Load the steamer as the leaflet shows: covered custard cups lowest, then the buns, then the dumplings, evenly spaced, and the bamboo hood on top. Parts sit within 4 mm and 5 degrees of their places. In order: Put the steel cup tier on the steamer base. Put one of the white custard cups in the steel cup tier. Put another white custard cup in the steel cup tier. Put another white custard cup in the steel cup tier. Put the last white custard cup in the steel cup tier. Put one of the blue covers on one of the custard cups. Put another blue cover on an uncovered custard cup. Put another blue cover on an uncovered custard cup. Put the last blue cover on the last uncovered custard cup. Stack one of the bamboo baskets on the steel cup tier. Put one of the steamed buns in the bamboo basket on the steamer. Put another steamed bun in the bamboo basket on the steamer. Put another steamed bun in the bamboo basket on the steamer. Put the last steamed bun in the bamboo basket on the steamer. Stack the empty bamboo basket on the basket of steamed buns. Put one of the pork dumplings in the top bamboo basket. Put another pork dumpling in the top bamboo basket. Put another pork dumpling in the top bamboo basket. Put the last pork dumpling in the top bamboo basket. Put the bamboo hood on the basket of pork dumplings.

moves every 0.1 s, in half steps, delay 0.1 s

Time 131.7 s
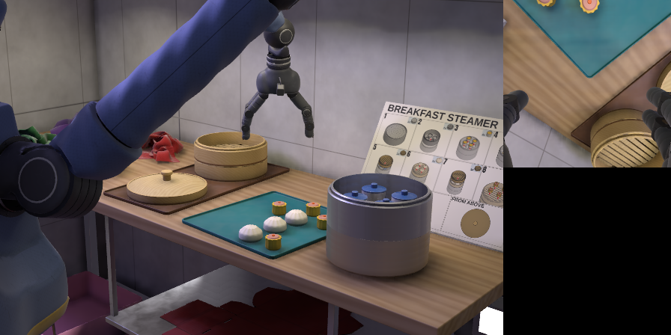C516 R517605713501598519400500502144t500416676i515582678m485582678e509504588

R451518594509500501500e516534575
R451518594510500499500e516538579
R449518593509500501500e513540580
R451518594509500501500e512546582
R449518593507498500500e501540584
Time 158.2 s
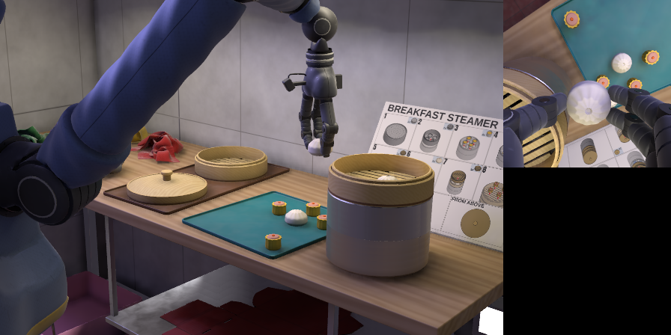C516 R541594643505600504475498597046t500466677i515534678m485534678e495497538

R584470450505502496500e493504480
R582482444503500495500e501510479
R581492441503500495500e508514479
R581500441503502495500
R579506442503502495500
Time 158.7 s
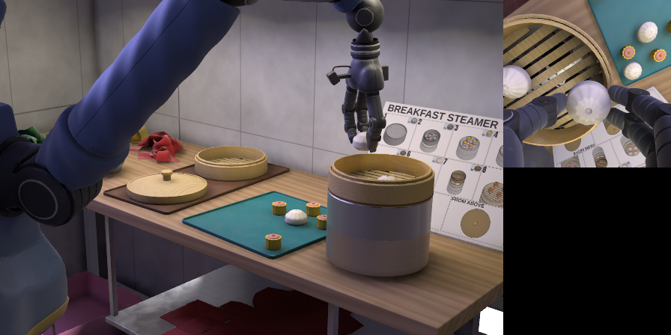C516 R564589628507599508476494597046t500466677i515534678m485534678e492498531

R571510447
R557508455502500497500
R541504466
R528502477
R514500488501502498500
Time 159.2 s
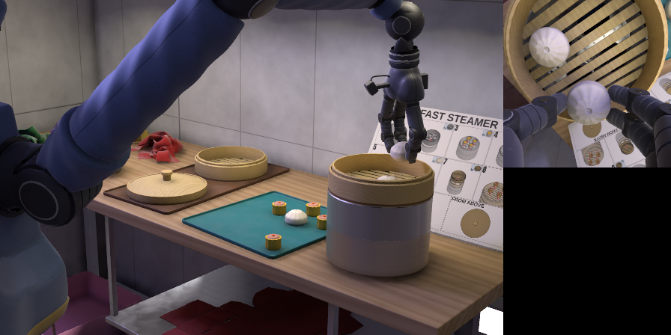C516 R581591616508599510477492597046t500466677i515534678m485534678e495502527

hold
hold
R497498498
R498498499498500499500
hold
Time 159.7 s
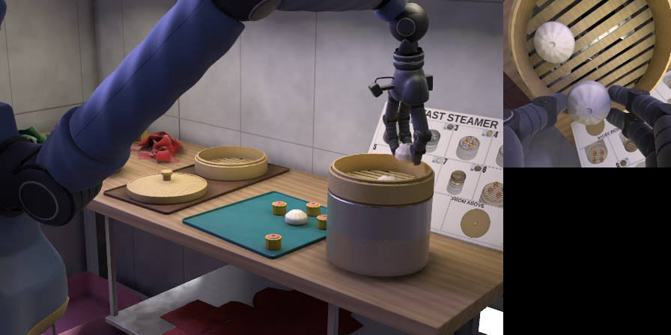C516 R582592615509599511477492597046t500466677i515534678m485534678e495503526

hold
R494502499499500502500
R494510499494500506500
R497522501488500512500
R498530503485500514500
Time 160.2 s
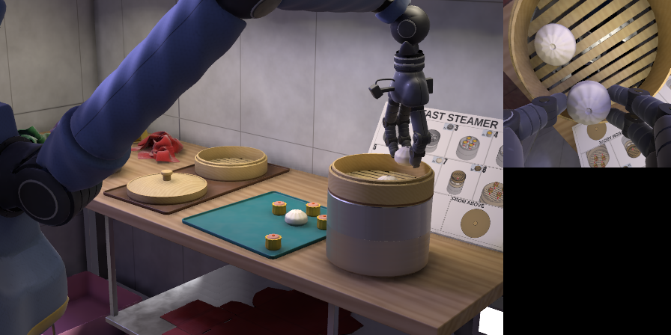C516 R582594615506600507478495597046t500466677i515534678m485534678e496503529

R499538502488500509500
R497538498495500504500
R497528493
R498518496
hold
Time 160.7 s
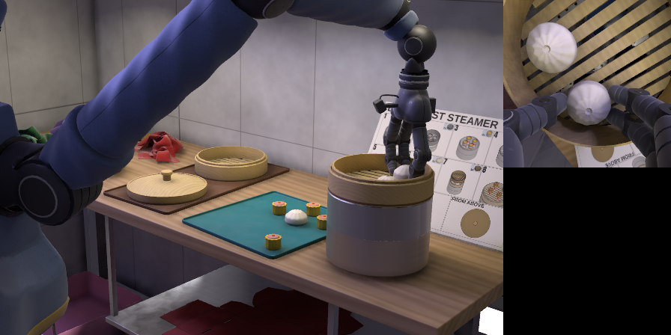C516 R582604615500600500478500598046t500466677i515534678m485534678e501503538

hold
R496496500
hold
Rt500507498i500495499m500495499
R498494499t500502500i500498500m500498500
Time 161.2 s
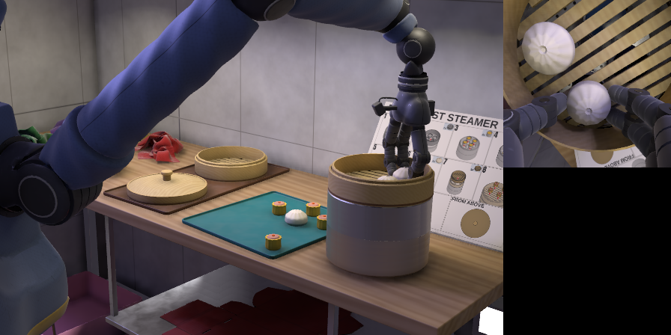C516 R582605615500600500478500598046t500466677i515534678m485534678e502504537

Rt500499500i500501500m500501500e503498511
Rt500498500i500502500m500502500
R496492500t500497500i500503500m500503500
R496484500
R492472502501500498500t500498500m500501500
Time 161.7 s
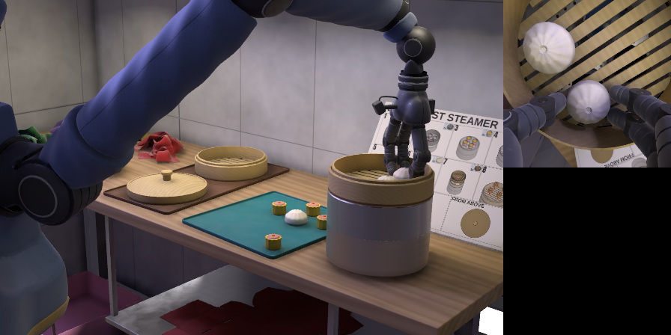C516 R582604615500600500478500598051t500463677i515536678m485537678e501503538

R474458512502500497500
R454448526505500496500
R436448541504502493500
R424456553504506493500
R419470561502508497500
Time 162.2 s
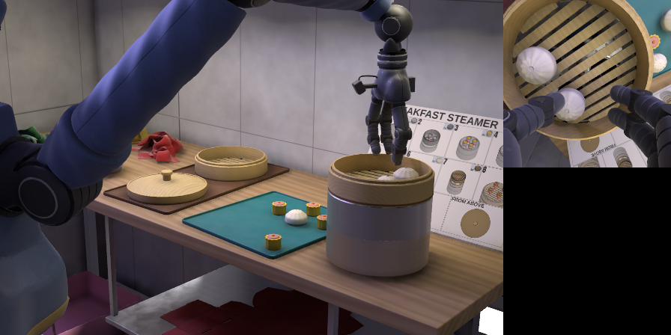C516 R571592623505600503479498598053t500461677i515537678m485537678e496499535

R422482568501508498500
R427494575500508500500e507492532
R434504579499510502500e514496543
R446522582501512503500e528506551
R462542582501512505500
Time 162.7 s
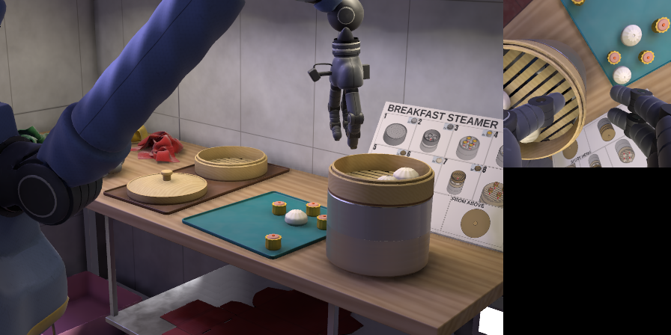C516 R552591643507600502488499599053t500461677i515537678m485537678e494496541

R482562573500510507500
R498578562500510504500
R508588549500510504500
R513592540502510504500
R517594534502510504500
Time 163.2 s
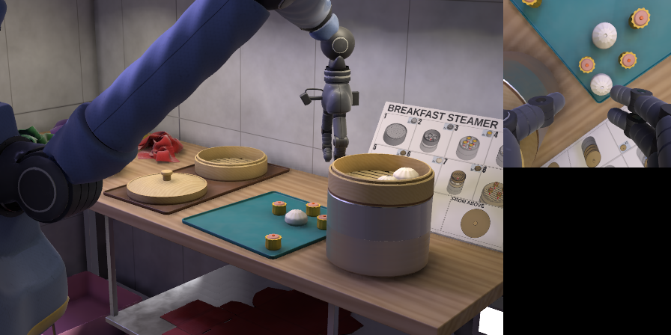C516 R550608659503600500497500600053t500461677i515537678m485537678e506501557

R521594527501508503500
R519582523501506503500
R516568516502504501500
R511548509503504499500
R507532504
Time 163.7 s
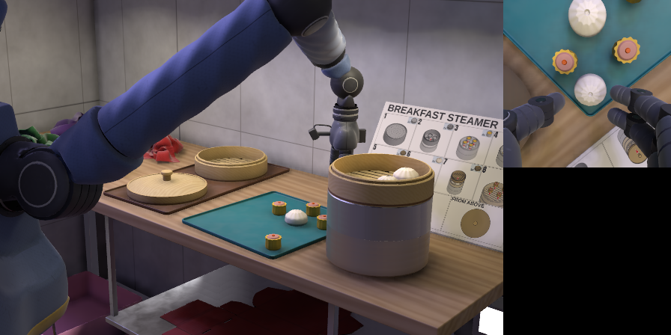C516 R555633667500600499504501600053t500461677i515537678m485537678e517513567

R503514502
R500502500500500500500
hold
hold
R496506500t500496500i500504500m500504500
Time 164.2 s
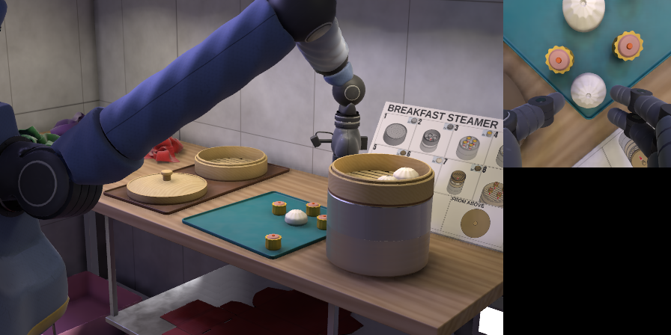C516 R556636668500600500505500600053t500461677i515537678m485537678e519516568

R496516500i500505500
R497530498t500496500i500504500m500504500e512516507
R497536498
R497532498
R498520499
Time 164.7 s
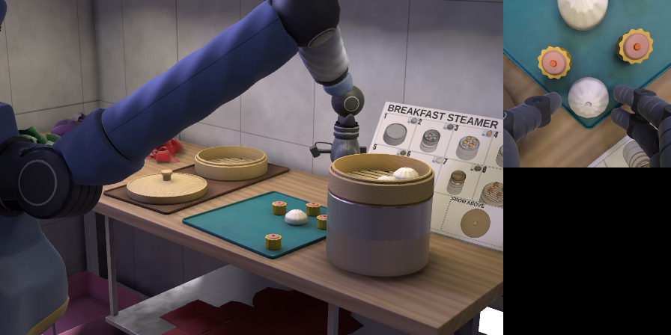C516 R556643668500600500505500600061t500457677i515541678m485541678e521518569

R497508498
hold
hold
hold
Rt500505500i500495500m500496501
hold
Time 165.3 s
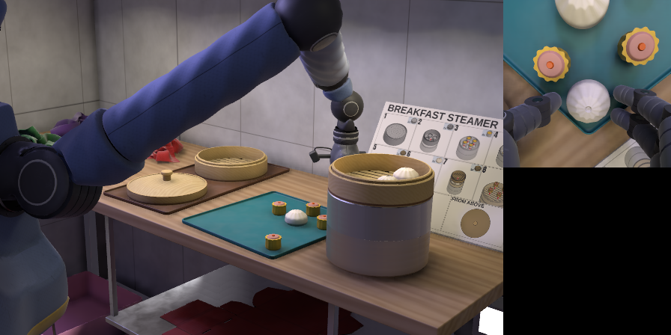C516 R556645668500600500505500600062t500457677i515541678m485541678e522520569

Rt500505500i500495500m500495500
Rt500505500i500495500m500495500
Rt500505500i500495500m500495500
Rt500505500i500495500m500495500
Rt500501500i500499500m500495500
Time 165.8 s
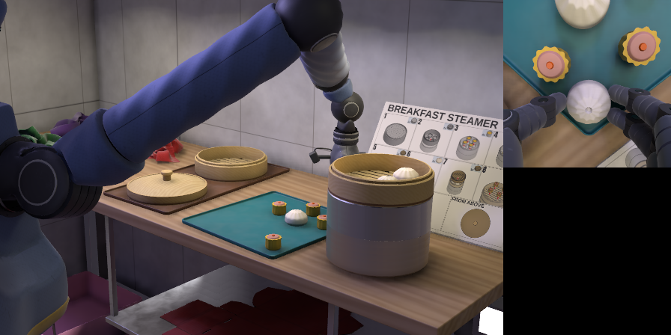C516 R556646668500600500505500600049t500464677i515535678m485536678e522520569

Rm500499500
R498488499t500504499i500497499m500498499
R498476499t500508498i500495499m500497499
R494454499t500510497i500493498m500494498
R489432496503500499500m500494499
R484412488i500493498
